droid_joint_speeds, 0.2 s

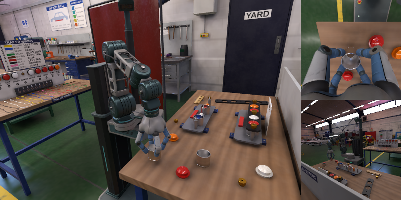R joints 81 -57 -8 132 1 55 -69, 322 -267 72, 0 -1 -100, 71 71 0, 50, tips 0 -35 156, 34 0 157, 0 34 157, -34 0 157. Torso joints 539. Base. Camera 642 -802 524, -48 80 -35, 87 49 -7

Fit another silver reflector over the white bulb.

[-0.27, -0.56, -0.35, 0.07, 0.00, 0.28, 0.83, 0.78, 0.000, 0.000, 0.000, 0.000, 0.000, 0.000, 0.000, 0.000, 0.000, 0.000, 0.000, 0.000, 0.000, 0.000, 0.000, 0.00]
